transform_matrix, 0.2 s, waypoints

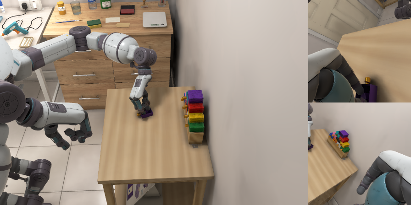R 544 -314 1209, 0 0 -100, 91 42 0, 11, tips 22 36 153, 23 80 155, 8 54 93. L 741 175 832, 31 -20 -93, 54 84 0, 1, tips 21 -42 153, 24 -73 155, 8 -55 92. Base. Camera 744 -831 1834, 3 72 -69, 100 -5 -1
right matrix: -0.418 0.908 0.002 0.544 0.908 0.418 0.001 -0.314 0.000 0.002 -1.000 1.209; gripper: 0.011; thumb: 0.022 0.036 0.153; index: 0.023 0.080 0.155; middle: 0.008 0.054 0.093
left matrix: -0.783 0.537 0.315 0.741 0.498 0.844 -0.200 0.175 -0.373 0.000 -0.928 0.832; gripper: 0.001; thumb: 0.021 -0.042 0.153; index: 0.024 -0.073 0.155; middle: 0.008 -0.055 0.092
base: 0.000 0.000 0.000

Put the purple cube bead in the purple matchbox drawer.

right matrix: -0.431 0.902 0.008 0.544 0.902 0.431 -0.002 -0.314 -0.005 0.007 -1.000 1.209; gripper: 0.012; thumb: 0.021 0.035 0.153
left matrix: -0.756 0.580 0.304 0.741 0.539 0.814 -0.216 0.175 -0.373 0.000 -0.928 0.832; thumb: 0.022 -0.042 0.153; index: 0.024 -0.071 0.154; middle: 0.008 -0.055 0.090
base: 0.000 0.000 -0.001
